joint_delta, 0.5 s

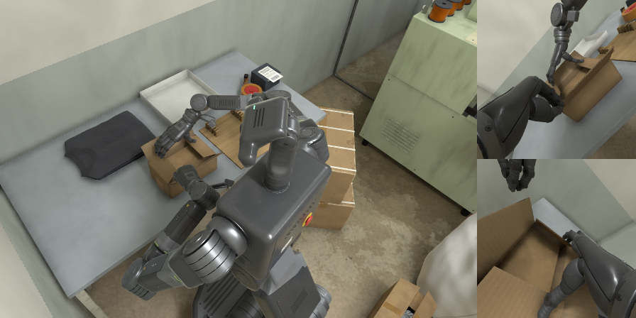R joints 64 40 -75 75 112 -55 -64, 514 -130 925, 3 17 -98, 15 97 18, 96, tips 15 -37 106, 21 130 107, 4 130 108, -13 131 105, -30 124 84. L joints 34 21 -73 133 -13 -89 53, 352 -22 976, 40 -6 -92, -84 39 -39, 0, tips 15 -41 124, 23 -50 125, 6 -50 125, -10 -43 55, -22 -42 50. Torso joints 375. Base. Camera -232 467 2049, 37 -51 -78, -77 -63 5

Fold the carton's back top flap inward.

R528463439483412496576500t500501501i500500500m500500500r500500500l500500499 L498504495429466584520500t501497499i500501499m500501500r500501504l501501504 B500500500
